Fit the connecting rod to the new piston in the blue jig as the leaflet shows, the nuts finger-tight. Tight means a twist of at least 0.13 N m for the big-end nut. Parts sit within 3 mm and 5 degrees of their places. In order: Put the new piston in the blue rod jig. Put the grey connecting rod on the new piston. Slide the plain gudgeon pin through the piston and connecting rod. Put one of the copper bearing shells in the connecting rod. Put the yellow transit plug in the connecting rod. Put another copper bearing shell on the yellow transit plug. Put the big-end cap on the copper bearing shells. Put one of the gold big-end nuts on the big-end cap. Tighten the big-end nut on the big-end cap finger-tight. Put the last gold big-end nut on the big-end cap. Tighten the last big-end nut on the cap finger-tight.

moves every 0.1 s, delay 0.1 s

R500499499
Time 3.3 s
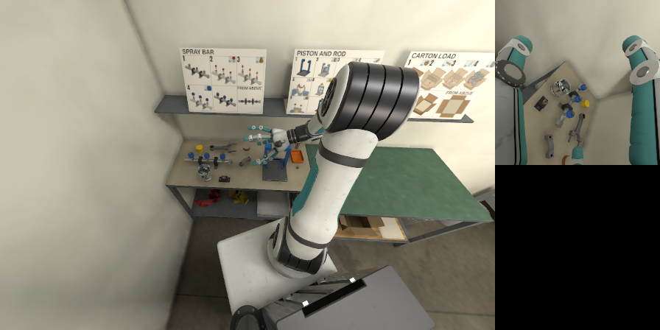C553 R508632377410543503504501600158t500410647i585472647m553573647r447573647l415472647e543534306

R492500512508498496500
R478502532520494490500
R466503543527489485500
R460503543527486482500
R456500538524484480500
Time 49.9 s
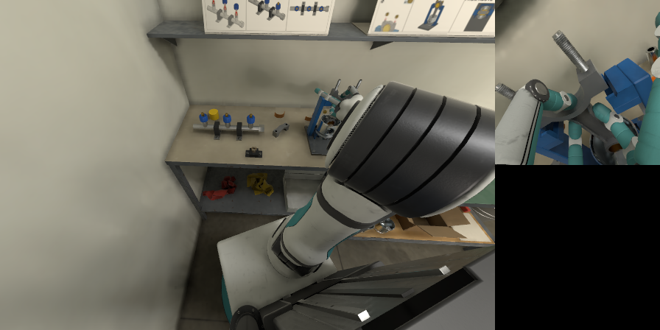C553 R595591404504519598498598481030t500485640i611464630m519518645r481520645l390464630e534527276

hold
R499500499
R499502500499500501500
R500504500
R500504499
R500504499
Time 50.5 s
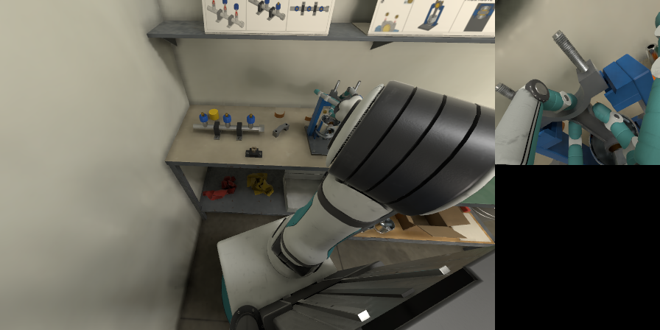C553 R594593404504520598497598480030t500485640i611464630m519518645r481520645l390464630e535527277

R500503499
R500504499
R500504499
R500504499
R500502499
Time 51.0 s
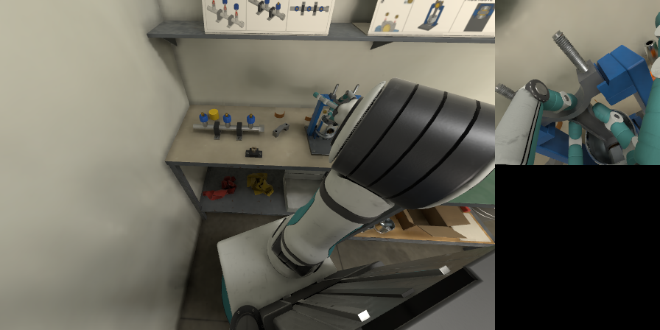C553 R594596404504520598497598480029t500486639i611464630m519518645r481520645l390464630e536527278

hold
hold
hold
R499499499
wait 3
Rt500485501m499503498r501504498
Rt500489498m504506499r496506499
Rt500490497
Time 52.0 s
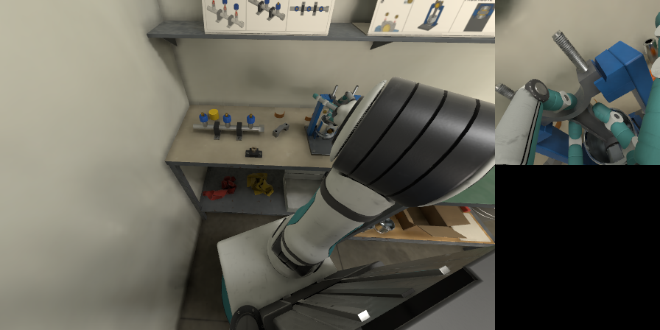C553 R594597404504520598497598480035t500480639i611464630m520519645r480521644l390464630e536527279

Rt500484501m503507498r496506498
R500502500t500484504m504507499r494508500
Rt500488504m507510501r493510501
Rt500491505m508514503r492513503
Rt500492504m505512503r496510502
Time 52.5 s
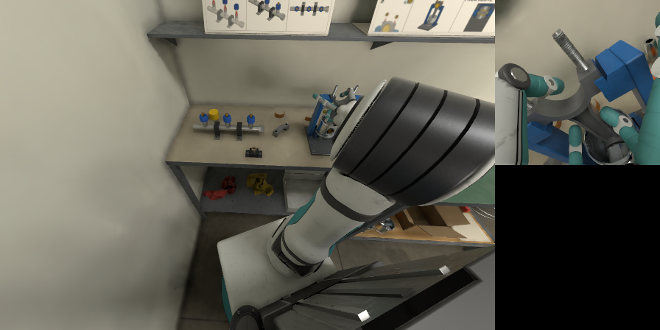C553 R594597404504520598497598480064t500460641i611464630m526529644r474531644l390464630e537528279

Rt500492504r498506502
Rm500503501
Rt500497501r500501501
Rm499501500
R500499498t500501500i478507515m498499500r502499500l522507515
R500499490498501500500t500505500i470510517m496496500r504496500l530509516
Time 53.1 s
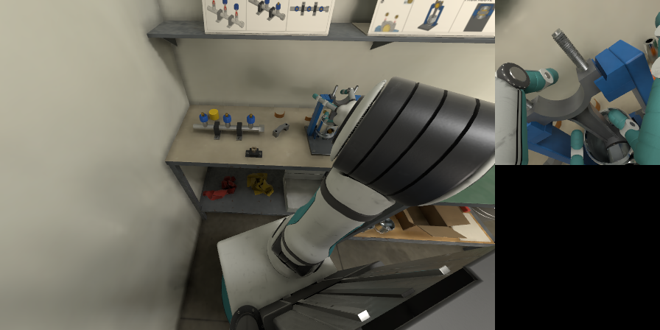C553 R594597404504520598497598480085t500450646i610464630m530541647r469541647l390465630e536528279

R499498481495501500500t500509501i470510514m495493500r505494500l530509514
R499496476494500500500t500511500i482506506m494491500r506492500l518506506
R499496475494499500500t500511500i495500503m493491500r507491500l505501503
R503492471496498498500m493491500r507490500
R508486472497496495500t500505500m497496500r503496500
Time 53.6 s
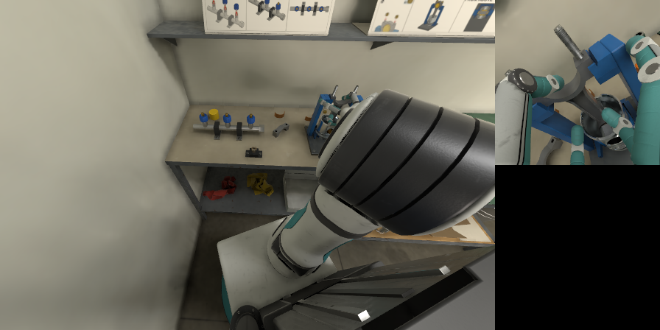C553 R594596393504528596498596472060t500464647i584473646m522531647r477532647l416473646e528528270

R516479487496490488500t500504500m497495500r503496500
R522475502495485482500t500503499i493502502m497496498r503496498l507502502
R517483506497489487500t500512495i477508505m489485492r511484492l524508505
R507494503499496495500t500501500i498501500m499499500r501498500l503501500
R500498501500499499500i501500498m502503502l499499498
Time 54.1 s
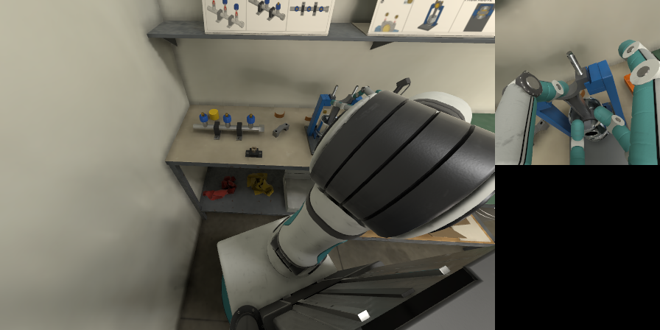C553 R601587389495534594522592468033t500474644i572476650m514519643r486519643l429477650e530527273

R499499500i503499497l496499497
R500500500i496502498l504501498
Ri492503499l508503499
Ri491503499l510503499
Ri490503500r500501500l510503500
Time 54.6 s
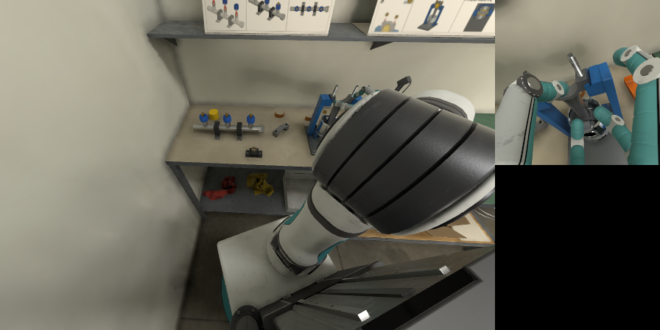C553 R601587389494534594522592468045t500469646i571477647m518525646r482524646l430477647e530527273

Ri490503500l511503500
Ri489503500l511504500
Ri489503500l511504500
Ri489504500l511504500
Ri489504500l511503500
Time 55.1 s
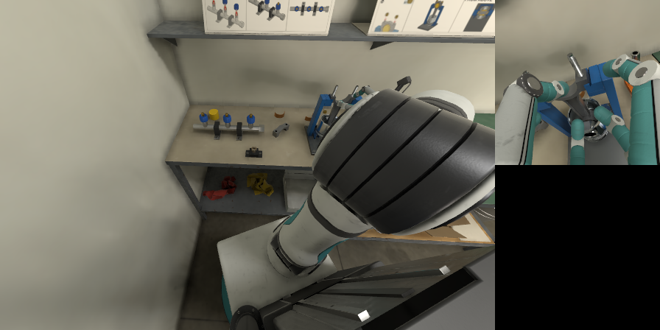C553 R601587389494534594522592468045t500469646i554482646m518525646r482525646l447483646e530527273

Ri489504500l511503500 B499499500
Ri489504500l511504500 B496494500
Ri489504500l511504500 B489484500
R502500500i489503500l511504500 B480473500
Rt500503499i495501499m497496499r503496499l504501499 B474465500
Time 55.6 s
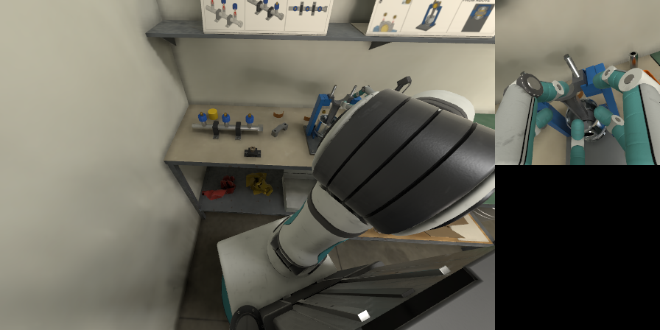C553 R602587389494534594523592468045t500469646i538488647m518525646r482525646l463488646e534527272

Rt500513495i484505494m489484492r511484492l516505494 B470460500
Rt500499500i499500500m501501500r499501500l501500500 B469459500
Rt500495502i499501502m504505502r496505502l501500502 B471461500
Ri502499503l497499503 B475466500
B481474500
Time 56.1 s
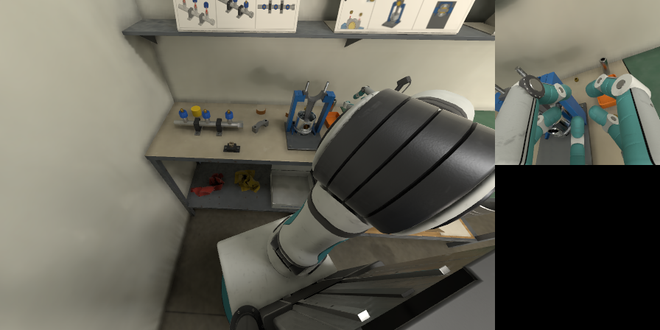C553 R601587389494534594522592468041t500470646i531490646m517523646r483523646l470490646e532527272

B489485500
hold
hold
hold
hold
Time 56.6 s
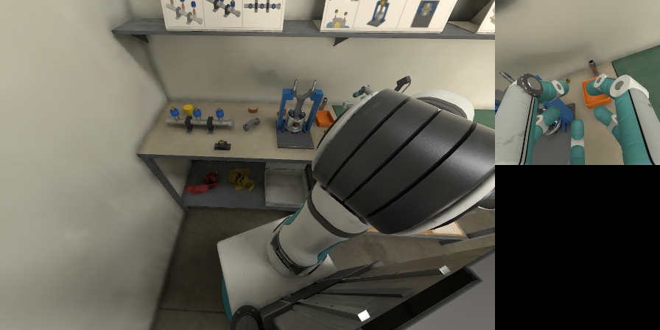C553 R601587389494534594522592468046t500469647i529490647m518525646r482525646l470490647e530527273

hold
hold
hold
R512509518497493488500
R523519536493485476500
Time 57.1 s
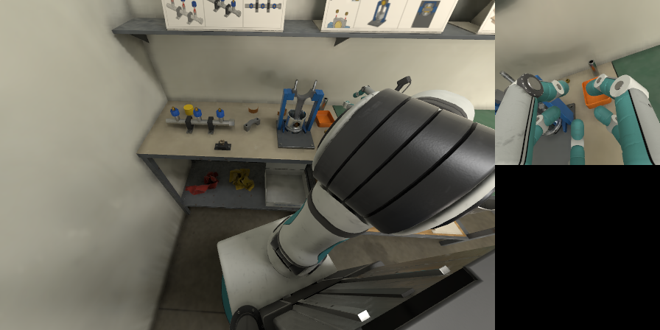C552 R603588392493536593530590468046t500469647i529490647m518525646r482525646l470490647e534527276

R525522543493482471500
R520517538496483470500
R516512533497483469500
R513509530498483468500
R510506528499483469500
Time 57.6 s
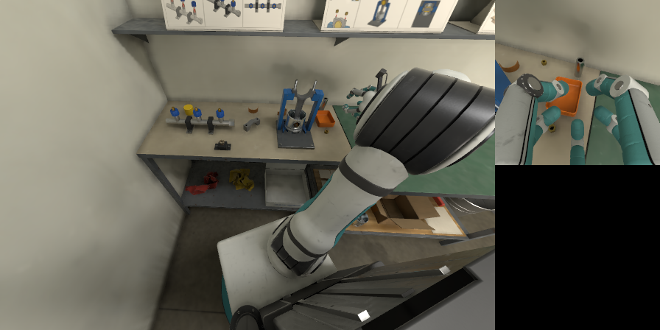C553 R613597410488549586577560477046t500469647i529490647m518525646r482525646l470490647e549530290

R507504526500482469500
R505502525500482469500
R503501524500482470500
R501500523499482470500
R499499522499481470500
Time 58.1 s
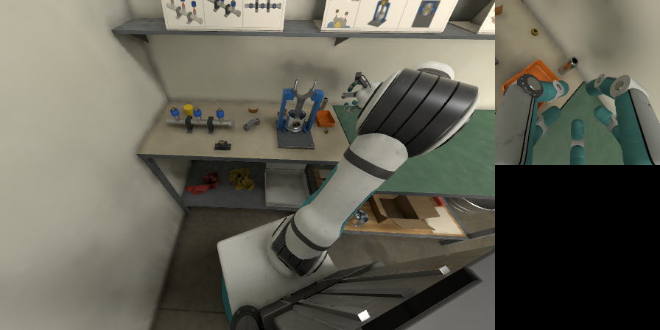C553 R616600425490558581599501511046t500469647i529490647m518525646r482525646l470490647e557535301

R497498522499481470500
R496498521499481471500
R493499520498480471500
R492500519498479471500
R491502519497479472500
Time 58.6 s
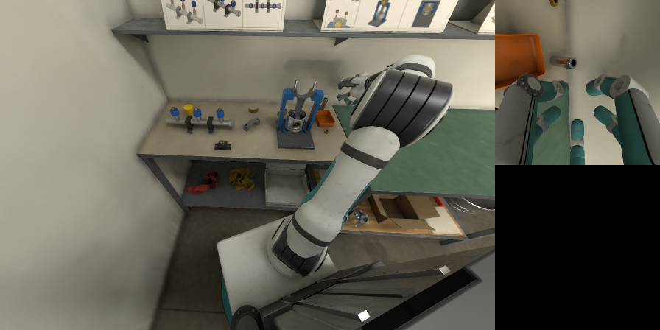C553 R614600436494565576575452546046t500469647i529490647m518525646r482525646l470490647e558538309

R490504519495479473500
R488508518493478473500
R487513518492478474500
R488522518490479475500
R489528517488481477500
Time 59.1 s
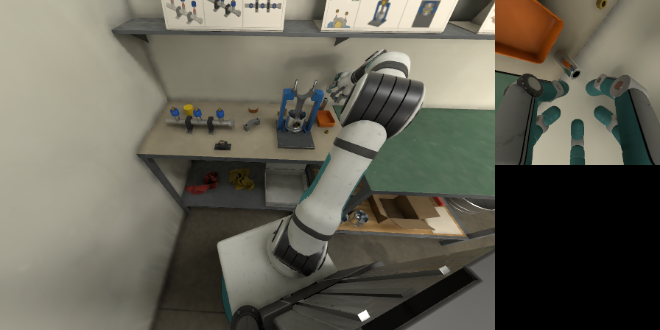C553 R608607446500576565521437575046t500469647i529490647m518525646r482525646l470490647e558543319

R493519510492488486500
R497506503497496495500
R500498498
hold
hold
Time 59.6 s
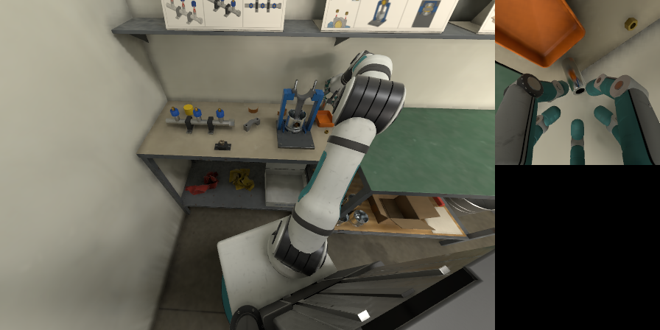C553 R607613449503581559505441581046t500469647i529490647m518525646r482525646l470490647e558546323

hold
R499498499
R498498498
hold
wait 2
R500507505
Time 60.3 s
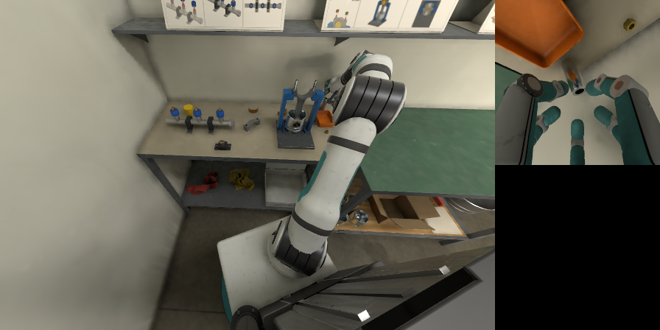C553 R606613449503581559505441581046t500469647i529490647m518525646r482525646l470490647e558546322

R501515511
R501519514499500500500
R501515513497500500500
R500511510491499501500
R500508509486499501500
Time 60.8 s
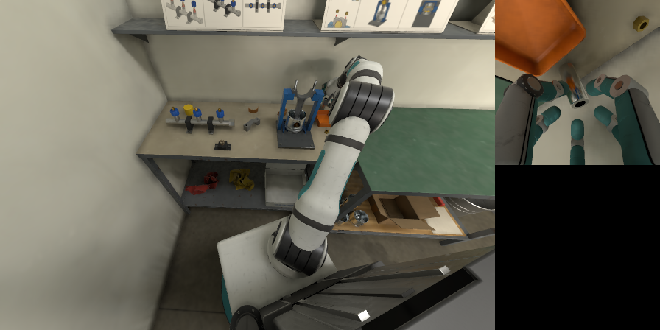C553 R607620455503583556505444583046t500469647i529490647m518525646r482525646l470490647e560551329

R500506508485500501500
R500505507486501500500
R500503503490500500500
hold
R500498499499500500500
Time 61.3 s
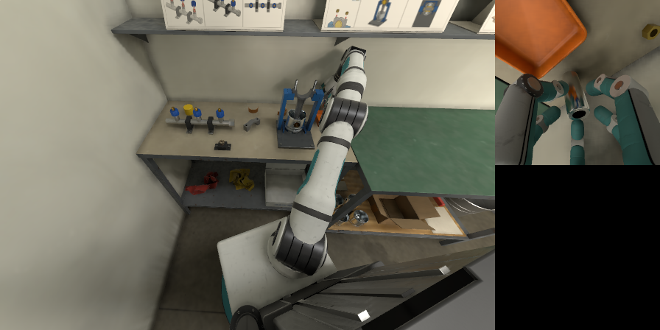C553 R607624458501594535505465594046t500469647i529490647m518525646r482525646l470490647e564570343

hold
hold
Rt500501500i499501500
Rt500505500i496502500m498497500r502497500l504501500
Ri495502500m497496500r503496500
Rt500505500i495502500l505502500
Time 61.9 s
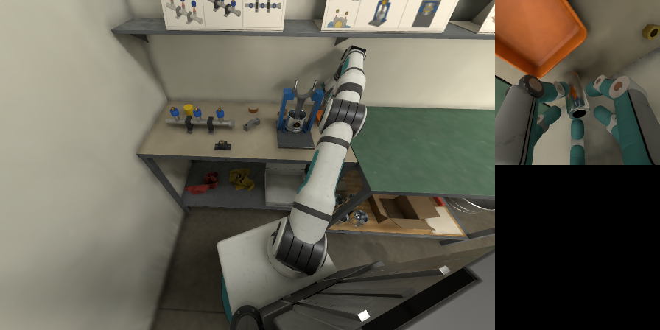C553 R607624458502594535505465594040t500473647i527492647m517523647r483523647l473491647e564570343

Rt500505500i495502500m497496500r503496500l505502500
Rt500505500i495502500m497496500r503496500l505502500
Rt500505500i495501500m497496500r503496500l505502500
Rt500505500i494501500m497496500r503496500l505502500
Rt500500499i494502500m498498500r503496500l505502500
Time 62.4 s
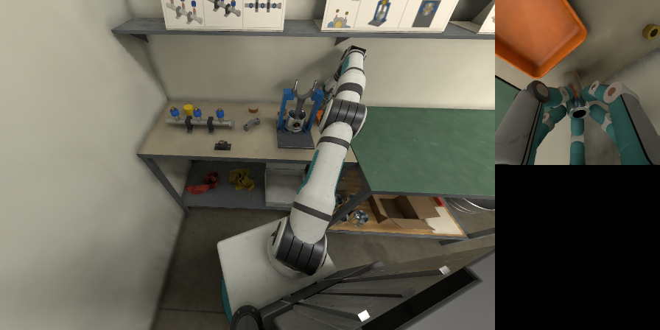C553 R607624458502594535505465594028t500479647i520494647m513518647r487518647l479494647e564570343

Rt500500499i499500499m500500499r500500499l503501499
Rt500511495i488504493m492489493r508489493l512503493
Rt500522488i473509481m483477482r517477482l526508482
Rt500529481i462512469m476468470r523468470l537511470
Rt500529480i462512468m477468469r523468469l537511469
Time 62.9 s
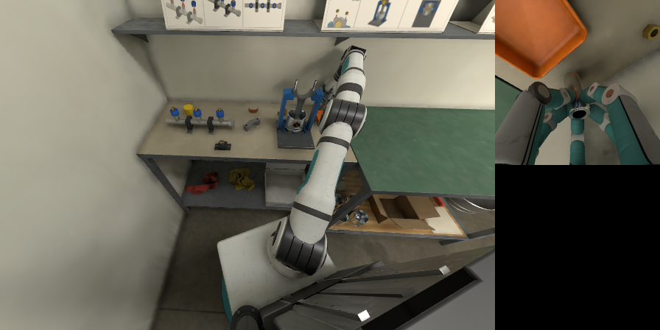C553 R607624458501594534505466594024t500481646i518495646m512516646r488517646l482495646e564570343

Rm478469471
Rr523469471
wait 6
R499492494
R500486490501501500500
R505484489504503503500
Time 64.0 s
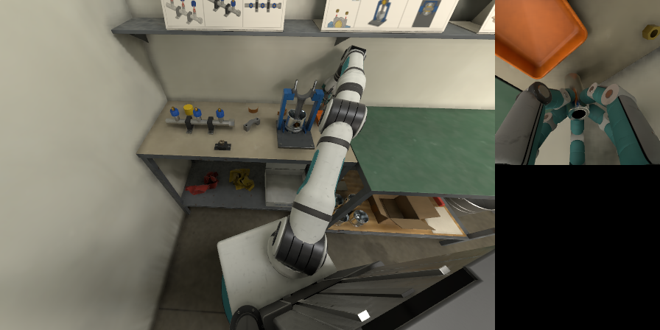C553 R607623456502594534505465594023t500481646i517495646m512516645r488516645l482494646e563567341

R512488491507506507500
R522490491511512514500
R526490488514518520500
R521486475512521524500
R511481463507522525500
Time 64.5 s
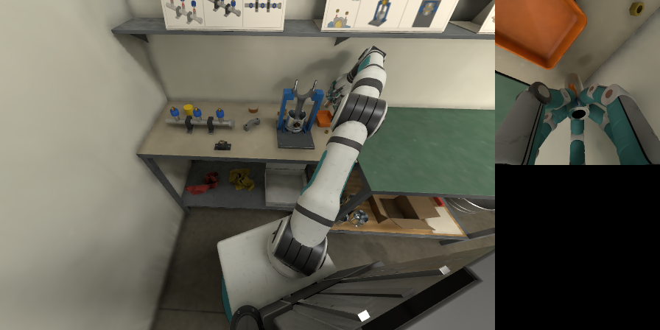C553 R615618453492587549529455585023t500481646i517495646m512516645r488516645l482494646e568561334

R501480454503523526500
R495485450500522527500
R492488449499521527500
R490491450498521527500
R488493452498522527500
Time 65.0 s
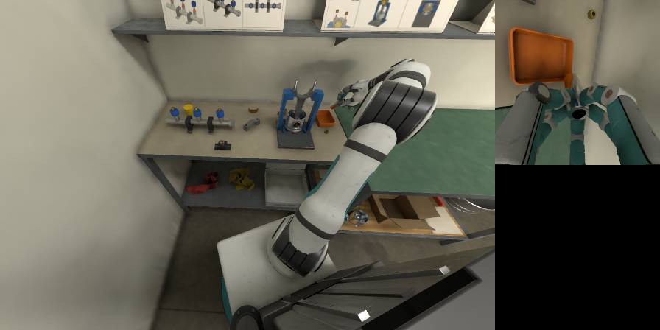C553 R615609428475574562580481556022t500481646i517494646m512516645r488516645l482495646e565542311

R487494455498522528500i463511468m478470472r523470471
R486495458498521528500
R485496460499521527500
R485497463500521527500
R485498466500521528500
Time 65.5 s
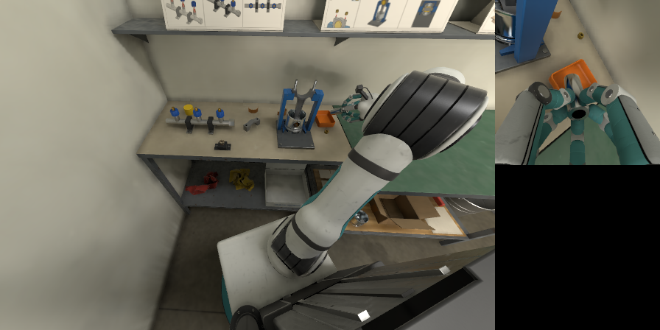C553 R607607405468560573594527519022t500481646i517494646m512515645r489516645l482495646e555533294

R486500470501520528500
R488501473502520527500
R490503477502521527500
R492504480502520525500r522470472l537509469
R495503488502512516500
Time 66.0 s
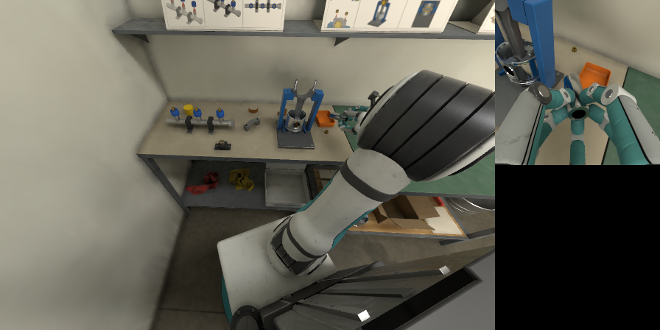C553 R602607392472544585573567490022t500481646i517494646m512515645r489516645l482495646e548529286

hold
R500500500
R500499500500499500500
hold
B500501500
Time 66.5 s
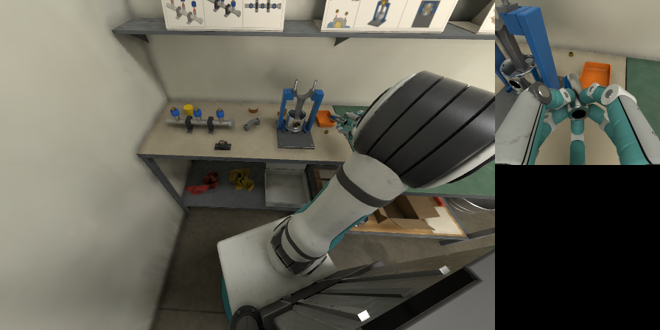C553 R601608390475539589561577484022t500481646i517494646m512515645r488516645l482494646e546529284

B502508500
B504520500
B507534499
B509546499
B511555499
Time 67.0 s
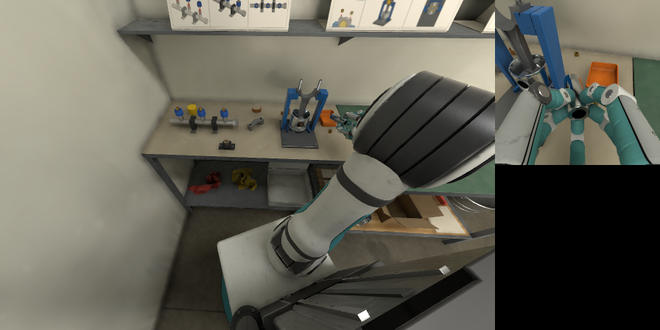C553 R600608389475539589561577484022t500481646i517494646m512515645r488516645l482494646e542529284

B511559499
B511560499
B511556499
B510549499
B508539500
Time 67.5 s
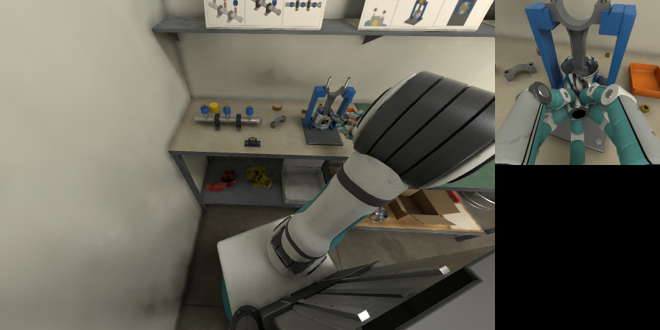C553 R601608390475539589562577484022t500481646i517494646m512515645r488516645l482494646e547529285

Ri462511467m478471473 B505526500
B502511500
hold
hold
hold
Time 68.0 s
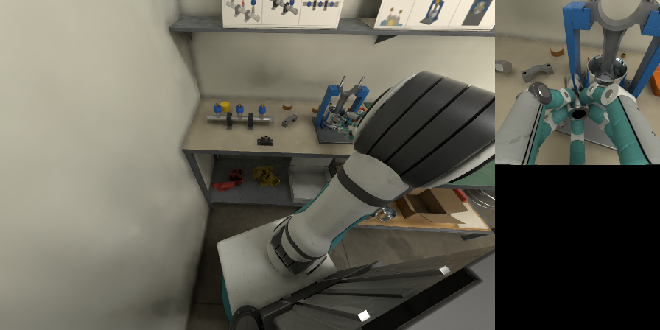C553 R601608390475539589561577484022t500481646i517494646m512516645r488516645l482494646e547529284

hold
hold
hold
R509511496499509511500
R515522494499518522500
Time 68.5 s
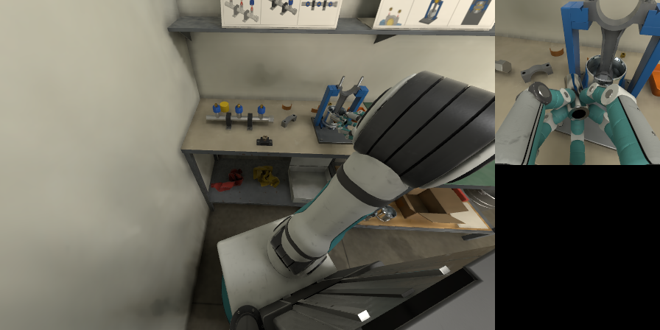C553 R601608390476538589560578483022t500481646i517494646m512516645r488516645l482494646e547529285

R508527497501522527500
R497526502503523527500
R497525506504524525500
R504523507505523521500
R505514504503515512500
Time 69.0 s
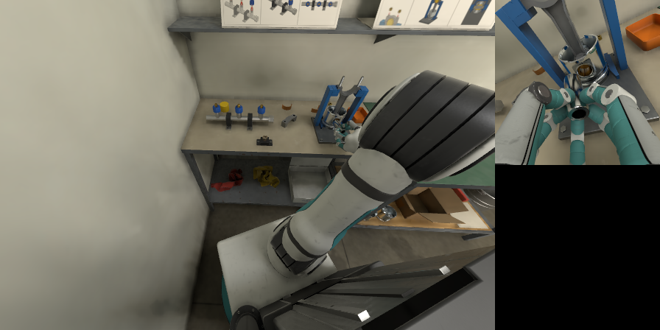C553 R605622390498528596507596472022t500481646i517494646m512516645r488516645l482494646e551530289

hold
R500499500r521470473l538508469
hold
hold
R499499502501500500500
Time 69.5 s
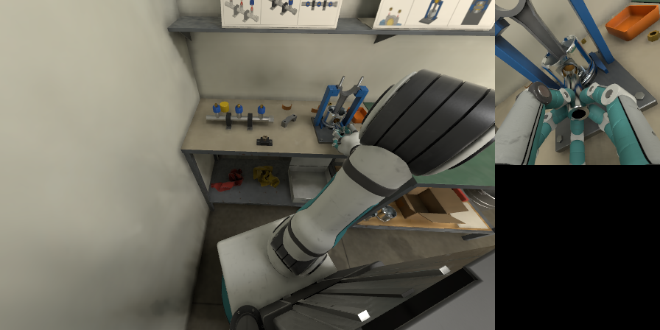C553 R606625391505527596498596473022t500481646i517494646m511516645r488516645l482494646e551531290

R500499504
R500499505501500500500
R500499505
R500499505501500499500
R501499505
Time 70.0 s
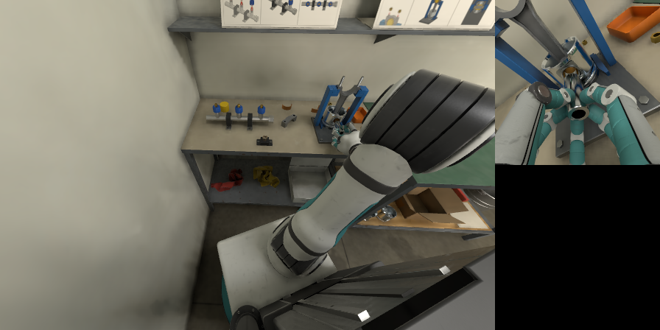C553 R606625394505526597498597474022t500481646i517494646m511516645r488516645l482494646e552531291

R500499505501500500500
R500499506i461510466m479470474l538510468
R500499506501500500500
R500499505
R500499505
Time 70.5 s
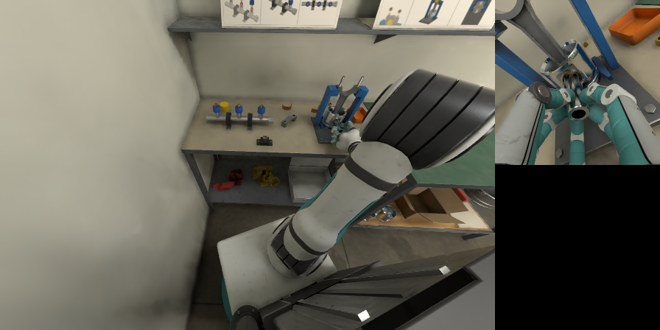C553 R606625397505524597499597476022t500481646i517494646m512515645r488516645l482494646e554532293

R500498505
R500499507
R500499500
R500500499
hold
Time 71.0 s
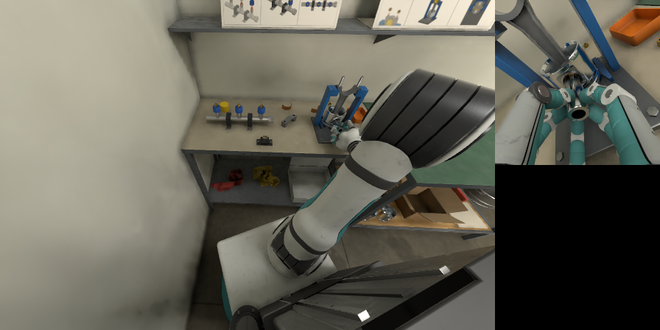C553 R606625397505524597498597476022t500481646i517494646m512515645r488516645l482494646e554532293

hold
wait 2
R499498497
R499498493
R499499491
R499500491m479471474r521471474l538509468
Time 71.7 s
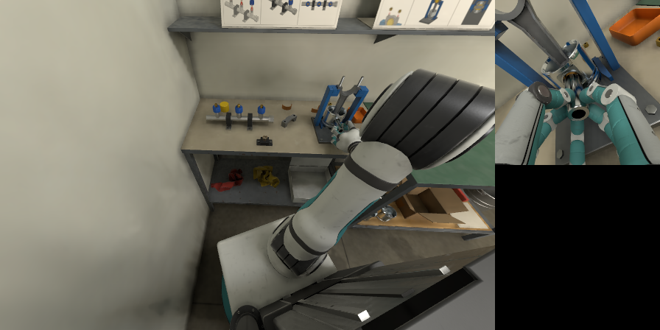C553 R606625395505524597499597476022t500481646i517494646m512515645r488516645l482494646e553531292

R500499494
hold
hold
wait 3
R500500500
hold
